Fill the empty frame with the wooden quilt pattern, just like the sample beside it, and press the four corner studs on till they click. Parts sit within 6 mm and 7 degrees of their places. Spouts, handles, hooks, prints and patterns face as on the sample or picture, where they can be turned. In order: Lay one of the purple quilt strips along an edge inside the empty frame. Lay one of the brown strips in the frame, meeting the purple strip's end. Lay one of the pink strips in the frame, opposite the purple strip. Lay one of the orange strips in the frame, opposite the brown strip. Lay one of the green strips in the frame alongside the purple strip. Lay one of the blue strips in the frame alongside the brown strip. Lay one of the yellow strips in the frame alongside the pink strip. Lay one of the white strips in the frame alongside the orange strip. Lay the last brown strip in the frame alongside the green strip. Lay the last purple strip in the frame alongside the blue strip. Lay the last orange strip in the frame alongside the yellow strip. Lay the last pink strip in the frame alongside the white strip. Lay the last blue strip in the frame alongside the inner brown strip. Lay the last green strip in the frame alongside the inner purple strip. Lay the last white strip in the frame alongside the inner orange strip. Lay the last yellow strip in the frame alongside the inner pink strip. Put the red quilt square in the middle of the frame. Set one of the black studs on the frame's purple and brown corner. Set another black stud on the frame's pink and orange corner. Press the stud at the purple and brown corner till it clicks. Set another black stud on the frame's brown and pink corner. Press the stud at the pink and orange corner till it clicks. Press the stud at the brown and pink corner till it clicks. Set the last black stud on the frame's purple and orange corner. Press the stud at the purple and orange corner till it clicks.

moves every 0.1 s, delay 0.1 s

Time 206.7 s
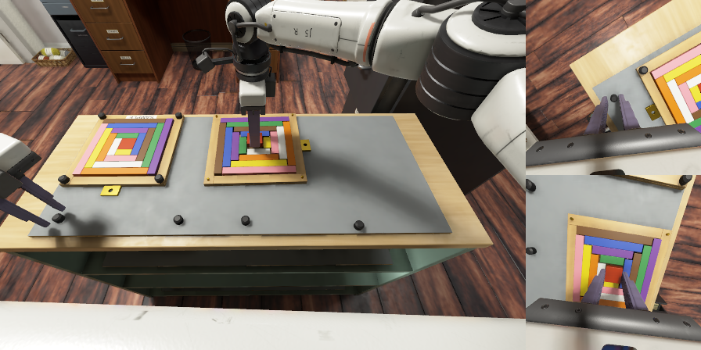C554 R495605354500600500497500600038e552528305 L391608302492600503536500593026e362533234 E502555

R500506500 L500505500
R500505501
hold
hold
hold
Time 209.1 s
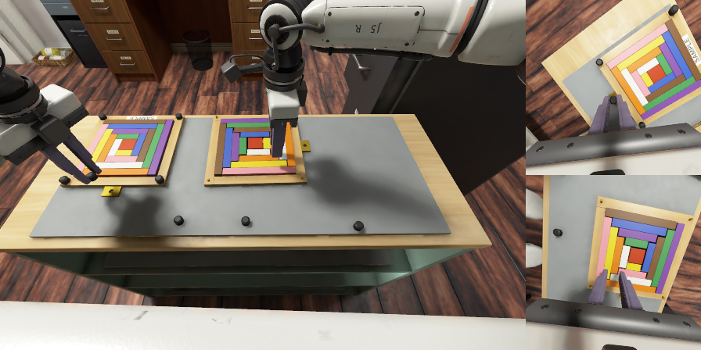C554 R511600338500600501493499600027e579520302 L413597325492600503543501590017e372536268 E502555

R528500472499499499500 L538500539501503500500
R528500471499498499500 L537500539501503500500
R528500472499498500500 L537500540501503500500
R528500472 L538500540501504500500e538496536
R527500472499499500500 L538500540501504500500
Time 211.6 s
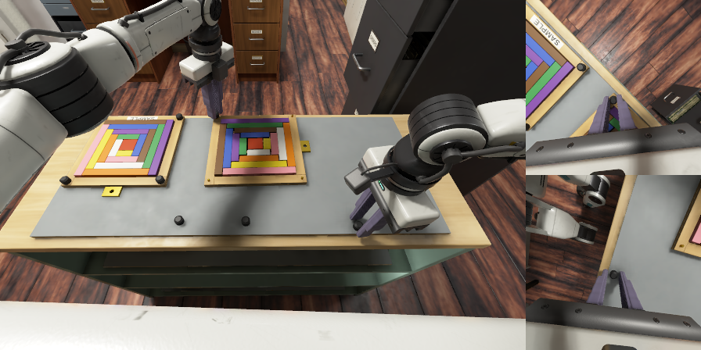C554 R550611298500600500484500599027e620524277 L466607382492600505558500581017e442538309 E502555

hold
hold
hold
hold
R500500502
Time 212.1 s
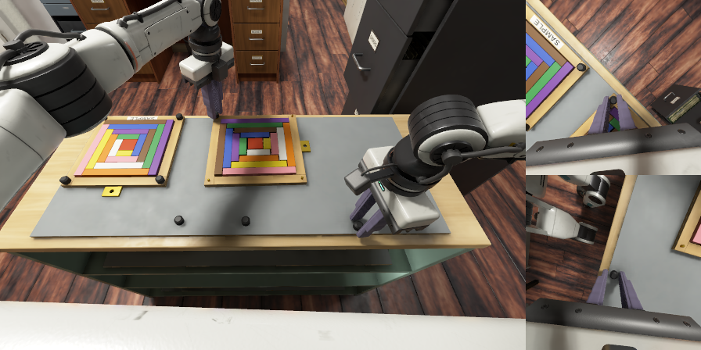C554 R550611298500600500484500599027e620524277 L466607382492600506558500581017e442538309 E502555

hold
hold
hold
L502505498
L504504497
L504503498
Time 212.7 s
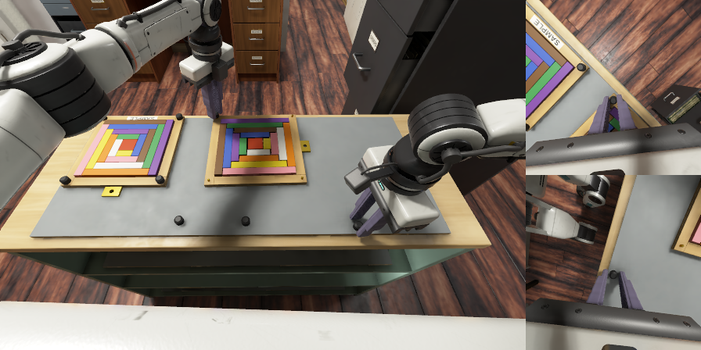C554 R550611299500600500484500599027e620524277 L467607381492600506558500581018e441539309 E502555

R501500500 L502502501
L500500502
L499500502
L498500502
L497500501
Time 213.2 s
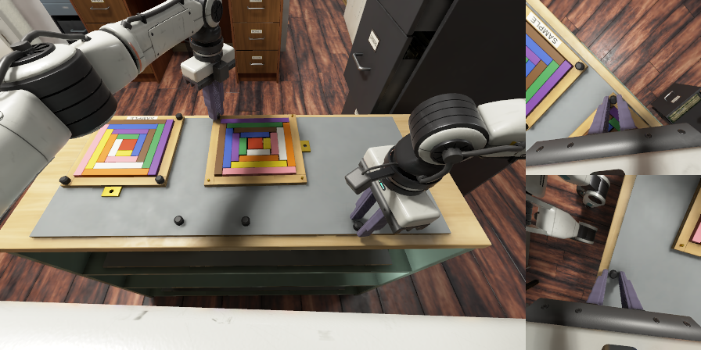C554 R551611299500600500484500599027e620524277 L467608381493600504558501581017e443539309 E502555

L496500500
L497500498
L498500498
L499500498
L500502499
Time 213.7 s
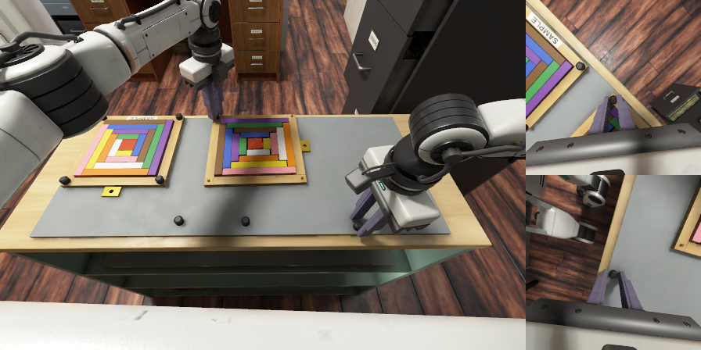C554 R551611298500600500484500599027e620524277 L466607381493600505558500581017e440539309 E502555

L500503500
L500503501
hold
hold
R500500500500500500474 L500501500500500500510
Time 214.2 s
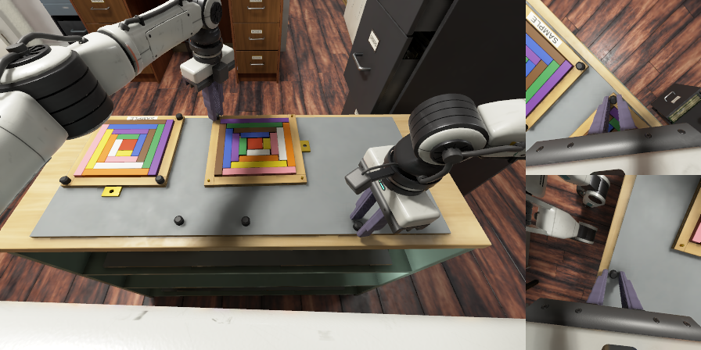C554 R551611298500600500484500599027e620524277 L466608381493600505558500581017e442539309 E502555

L500501500500500500509
hold
hold
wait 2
L500499500
L500494500
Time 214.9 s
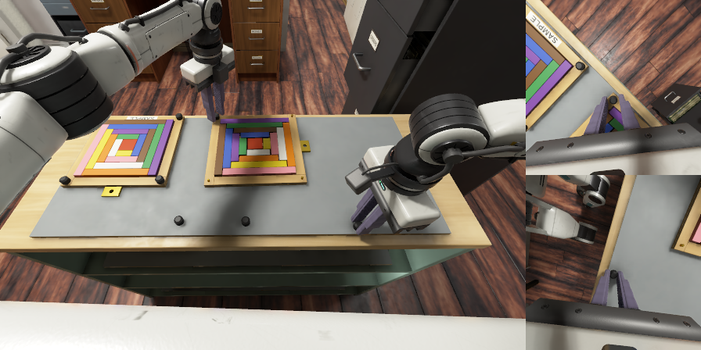C554 R551611298500600500484500599017e620524277 L466608381493600505558500581026e441539309 E502555

L500490500
L500493500
hold
hold
L500500500500500500474
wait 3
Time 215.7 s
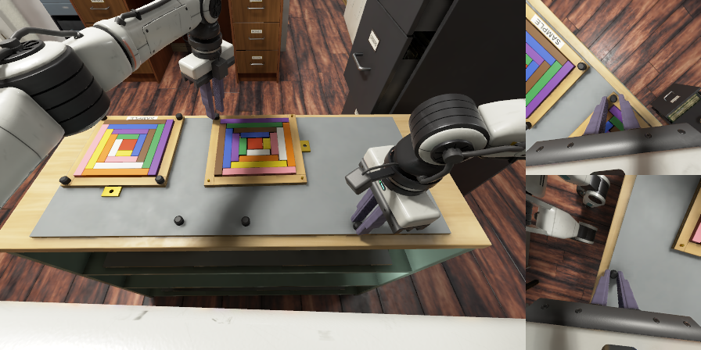C554 R551611298500600500484500599017e620524277 L466606381493600505558500581026e441538309 E502555

hold
hold
hold
L500502500
L500504500
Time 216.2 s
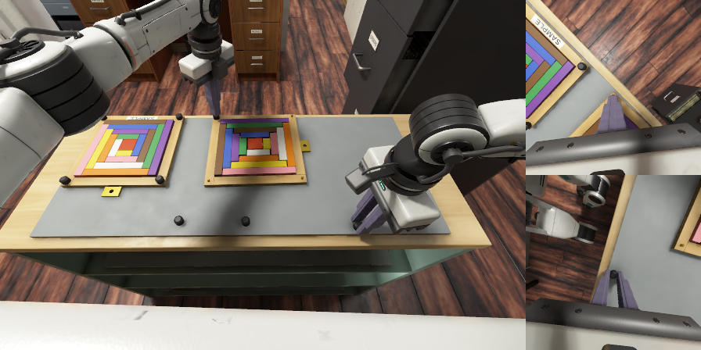C554 R551611298500600500484500599017e620524277 L466606381493600505558500581000e441538309 E502555

L500504500
hold
hold
L500506500
L500509500
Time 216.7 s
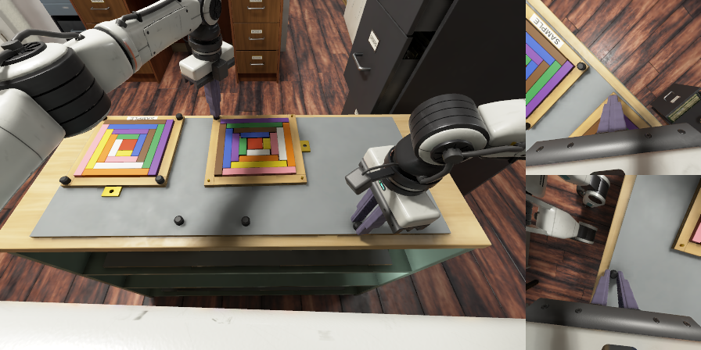C554 R551611299500600500484500599017e620524277 L466607381493600505558500581000e441539309 E502555

L499512500
L500515500
L500518500
R499501502 L500520500
hold
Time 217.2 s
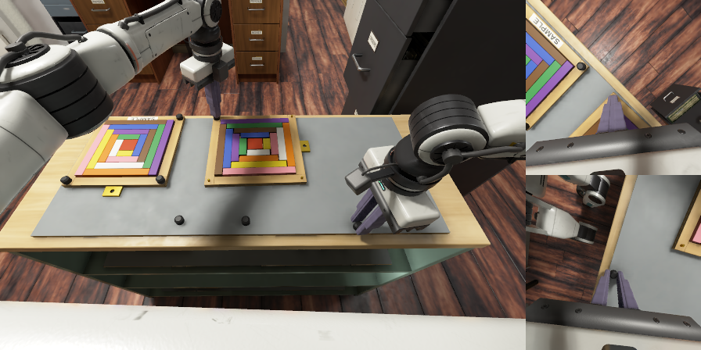C554 R550611299500600500484500599017e620524278 L466607382493600506558500581000e442539310 E502555

hold
hold
R500490502 L500512500
R500479502 L500503499499500500526
R498477504 L499495494499501500500
R495480505 L498487486499502499500e472495500
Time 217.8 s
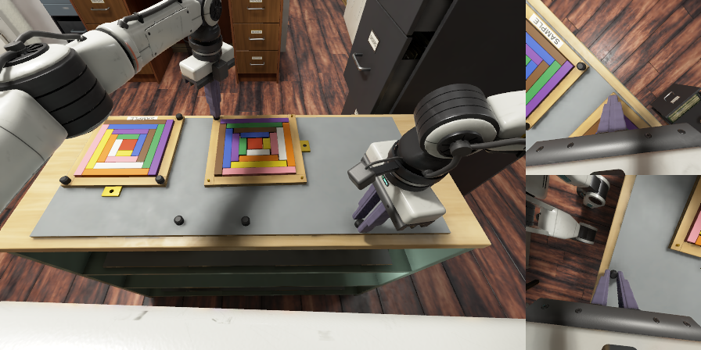C554 R550605299500600500485500599017e620521276 L466606380492600505558501581000e439539309 E502555

R491485509 L497484475500503499500e456494497
R488490513 L495488465499504499500e451498493
R485494516 L493494456498504499500e452502490
R484497518 L493497450498504499500e454502487
R483499519 L493498448498504498500
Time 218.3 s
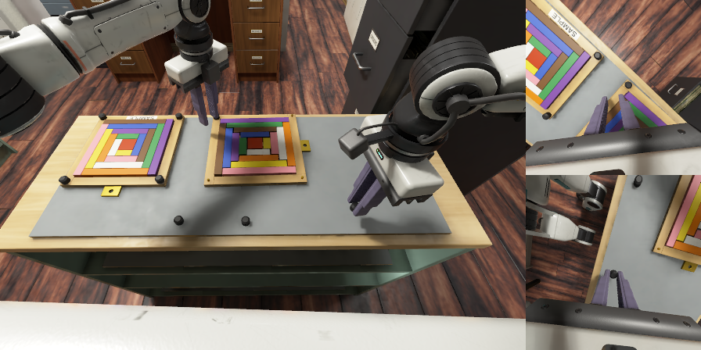C554 R544599305500600500484501599017e613518282 L464600363494600505563500577026e414538304 E502555

R483500519 L493500447498505498500
R483500519 L493501448497505499500
R483500519 L493500448497504499500
R483501519 L493500448498504499500
R482501518e481497512 L493501448498505499500
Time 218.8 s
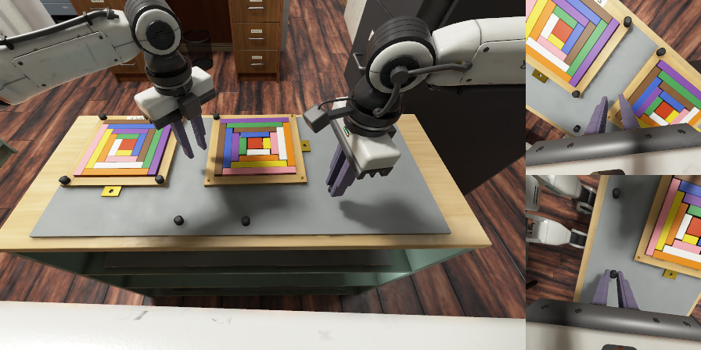C554 R535599316500600499484501599017e603518291 L460600335497600503570500572026e396540295 E502555

R483501518 L493501448497505499500
R484502519 L493502450497504499500e478501482
R485506517 L494505454498504499500e481501483
R486509514 L495509460498504499500e484501485
R490512511 L497511471498504499500e489503489
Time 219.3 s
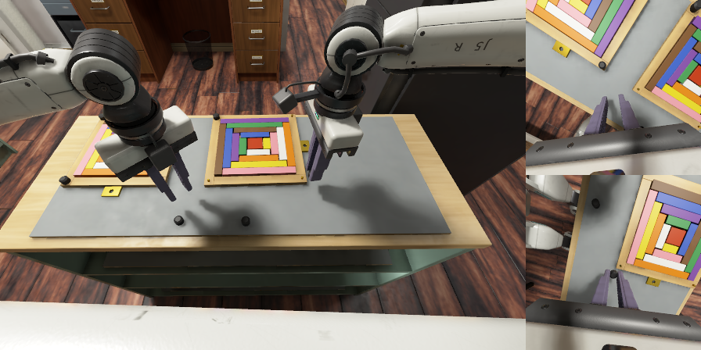C554 R526601325500600499484501599017e593519297 L456602308499600502575500566026e385541285 E502555

R494513508 L498511482498503499500e493506492
R498509504 L499508491
hold
hold
hold
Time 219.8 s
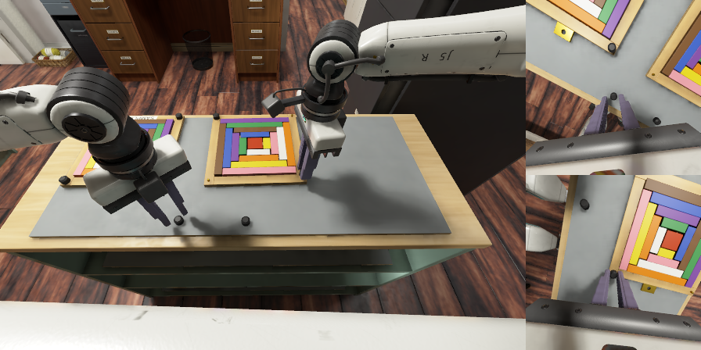C554 R524605328500600500484500599017e591520298 L455605301500600500578500563026e383543283 E502555

L500500500
hold
hold
R500500499
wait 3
R499502500 L500507500
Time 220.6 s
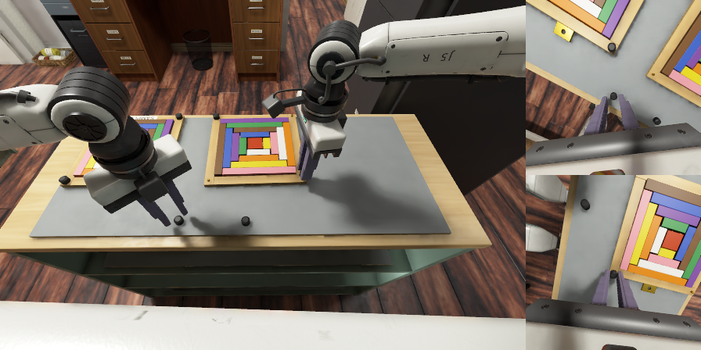C554 R524605328500600500484500599017e591520298 L456605301500600499578500563026e383543283 E502555

R499504500 L500514501
R499505500 L500514501
R500504500 L500509500
R500505500 L500505500
R500505500
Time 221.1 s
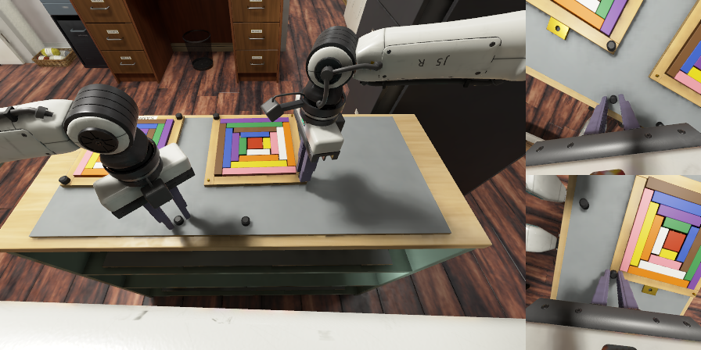C554 R524607328500600500484500599017e591522298 L455611302500600499578500563026e383545283 E502555

hold
hold
R500500500500500500510 L500500500500500500474
R500500500500500500509
hold
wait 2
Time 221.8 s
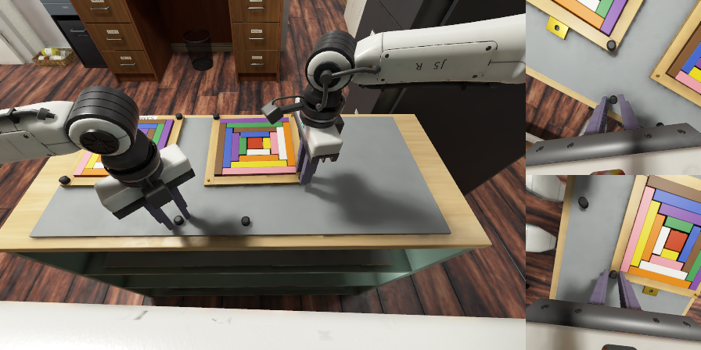C554 R524608328500600500484500599026e590522299 L455611302500600499578501563018e383545283 E502555

hold
hold
R500496500
R500492500
R500493500
hold
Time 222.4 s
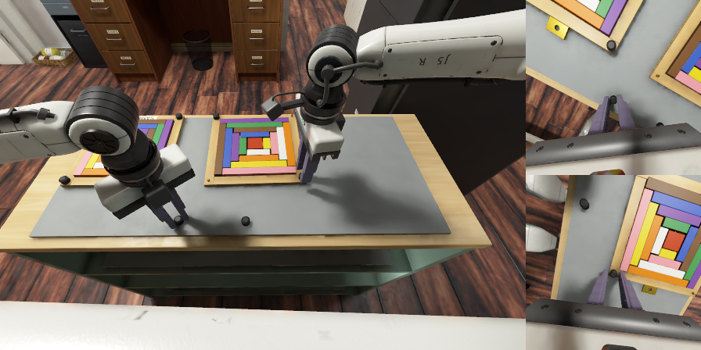C554 R524605328500600500484500599026e591521298 L455611302500600499578500563017e383545283 E502555

hold
R500501500500500500474
hold
hold
hold
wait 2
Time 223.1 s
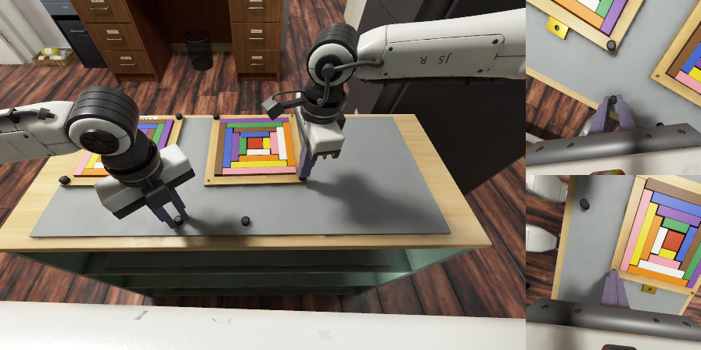C554 R524606328500600500484500599000e591521298 L455611302500600499578500563017e383545283 E502555

hold
R500502500
R500504500
R500504500
hold
L500500500
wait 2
R500505500
R500507500
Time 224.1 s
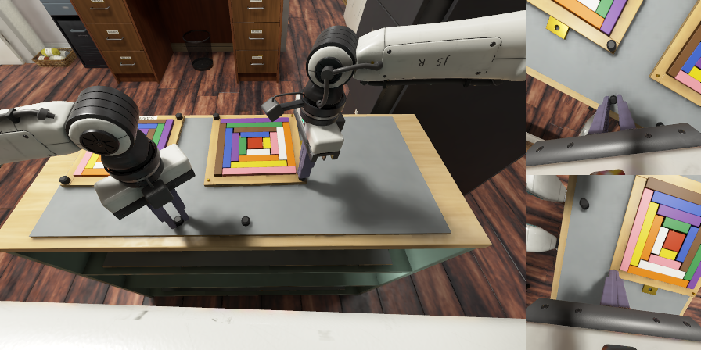C554 R524606328500600500484500599000e591521298 L456611302500600499578500563017e383545283 E502555

R500510500
R500512500
R500514500
R500515500
hold
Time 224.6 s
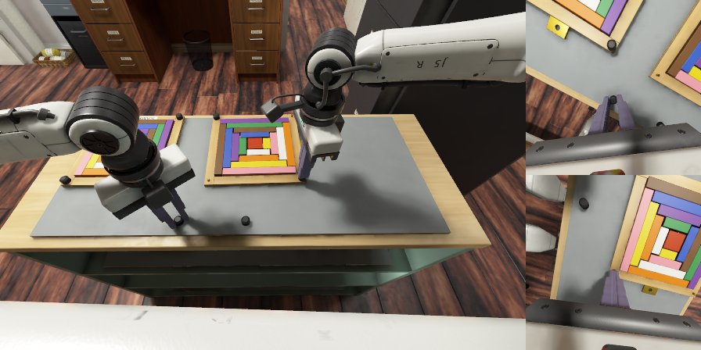C554 R524607328500600501484500599000e590522299 L455611302500600500578500563017e383545283 E502555

hold
R500508500 L500490501
R500501499499501500526 L501480502
R499496498500503500500 L502478506
R497490495500506500500 L505481510
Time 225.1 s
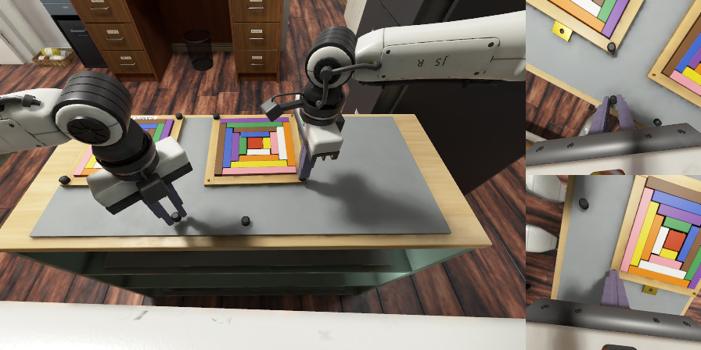C554 R523606327500600500486500599000e590521298 L456604302500600500578500563017e383543284 E502555

R496489492500511500500 L509487517
R495493488500516500500 L513491524
R493493486500517500500 L516496530
R492491484500517500500 L517500534
R492490484500517500500 L516505532
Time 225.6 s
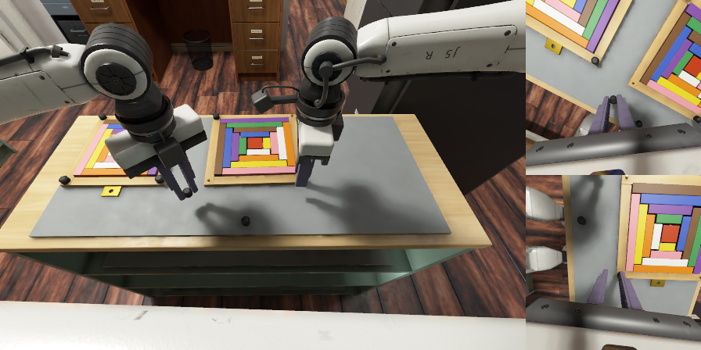C554 R520601321501600500514500599026e590518298 L463600316500600499578501563017e393541292 E502555

R493491487500517500500 L515508527e518499513
R495493491500514500500e497491499 L511512520
R497495494500510501500 L507512514
R498497497500506501500 L503508506
hold
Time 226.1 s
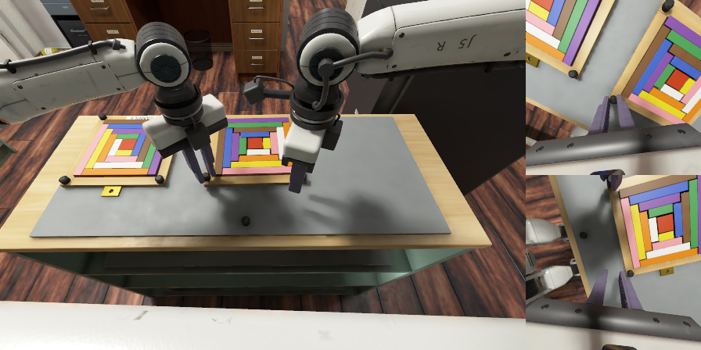C554 R518598316500600500536500593026e589514297 L468605326500600499578501563017e399542297 E502555

L500501500
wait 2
L500501500
L499503501
L500504501
L500504500
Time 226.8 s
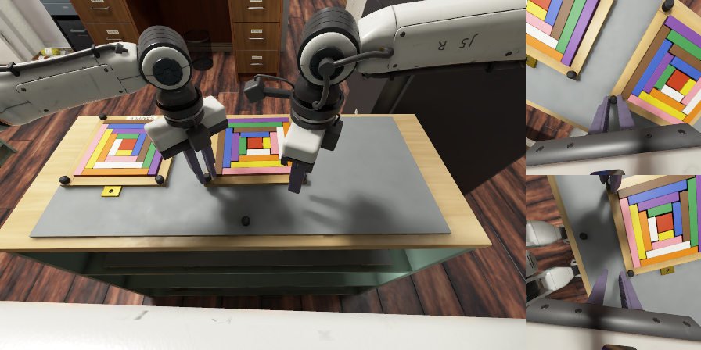C554 R518598316500600500536500593026e589514297 L468606326500600499578501563017e399543297 E502555

L500505500
L500505500
L500503500
hold
hold
L500501500500500500510
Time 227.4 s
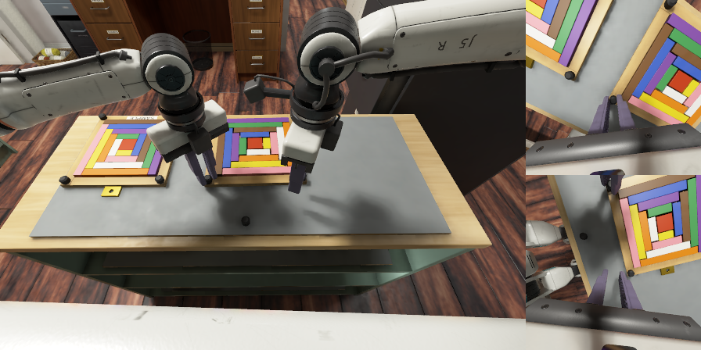C554 R518598316500600500536500593026e589514297 L468608326500600500578500563017e399544297 E502555

L500501500500500500509
hold
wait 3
L500498500
L500493499
L500491499
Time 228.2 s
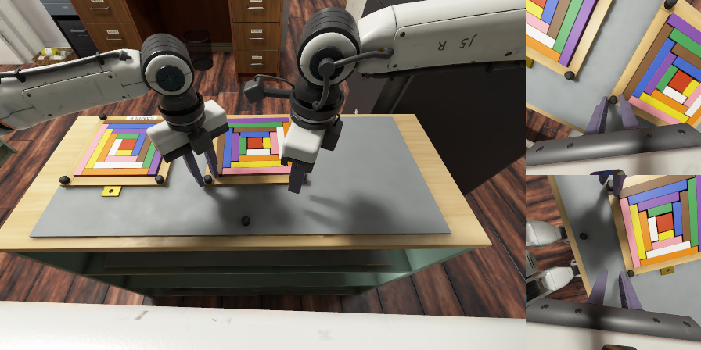C554 R518598316500600500536500593026e589514297 L468607326500600499578500563026e399543297 E502555

hold
hold
L500501501500500500474
hold
hold
